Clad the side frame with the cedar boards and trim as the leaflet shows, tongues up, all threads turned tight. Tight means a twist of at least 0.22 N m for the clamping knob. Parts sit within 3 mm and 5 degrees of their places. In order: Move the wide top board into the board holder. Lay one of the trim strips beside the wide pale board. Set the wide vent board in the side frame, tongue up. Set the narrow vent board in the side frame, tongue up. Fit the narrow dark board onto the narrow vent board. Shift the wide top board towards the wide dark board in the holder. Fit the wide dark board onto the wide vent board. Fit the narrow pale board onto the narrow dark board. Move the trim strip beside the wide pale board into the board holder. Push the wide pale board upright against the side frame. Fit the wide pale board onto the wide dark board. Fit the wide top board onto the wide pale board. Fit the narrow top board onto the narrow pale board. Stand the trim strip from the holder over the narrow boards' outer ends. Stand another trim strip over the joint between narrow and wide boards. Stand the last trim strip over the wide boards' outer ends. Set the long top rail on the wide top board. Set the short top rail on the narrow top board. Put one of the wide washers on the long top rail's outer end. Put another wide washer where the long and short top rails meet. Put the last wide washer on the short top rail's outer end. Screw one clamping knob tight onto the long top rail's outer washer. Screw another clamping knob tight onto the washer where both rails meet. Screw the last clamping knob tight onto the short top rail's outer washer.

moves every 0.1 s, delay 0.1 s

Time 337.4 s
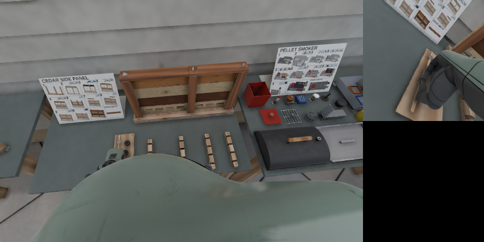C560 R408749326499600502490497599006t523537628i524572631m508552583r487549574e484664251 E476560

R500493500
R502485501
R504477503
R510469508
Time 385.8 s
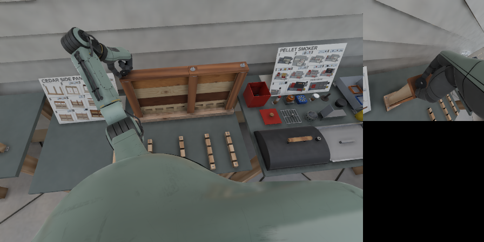C560 R432650403500600500570500572019t519530649i520582650m508554576r487551567e454629311 E476560

Rt500497500
Rt500499500m500499502r500499502
Rm500499507r500498506
Rm500498509r500497508
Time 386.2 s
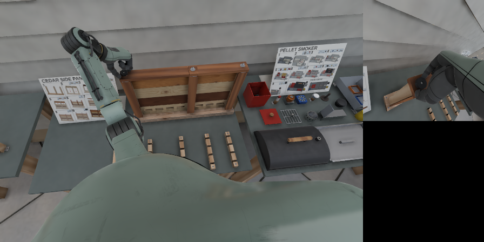C560 R432650403500600500570500572023t519527648i520585649m508553577r487551568e454629311 E476560

R500499500m500499509r500498508
Rm500500503r500499506
Rm500500503r500500504
Rm500500503
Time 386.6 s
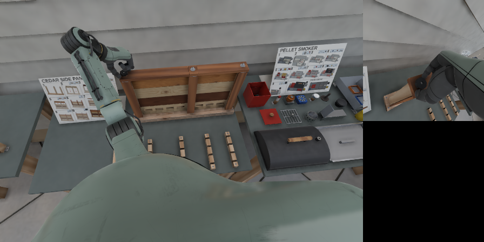C560 R432649403500600500570500572022t519527648i520585649m508552586r487548578e454629311 E476560

hold
R500500500500496500500m500501502
R500501500500480500500
R501502500499465500500
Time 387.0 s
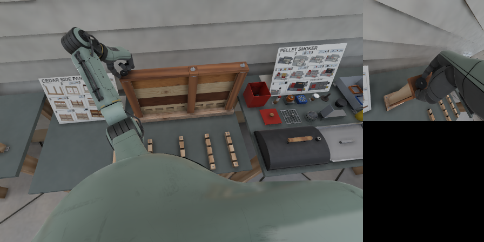C560 R432649403500600500565500576022t519527648i520585649m508552589r487548579e454629311 E476560

R502501500500458500500
R502500500500457500500
R500501500500458501500
R499500500500458501500
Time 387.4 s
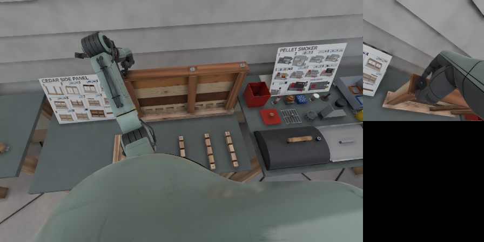C560 R432650403501600500508500600023t519527648i520585649m508552589r487548579e463637307 E476560

R500500500500458501500
R501500500500459501500
R501500500500459501500
R500500501500459501500
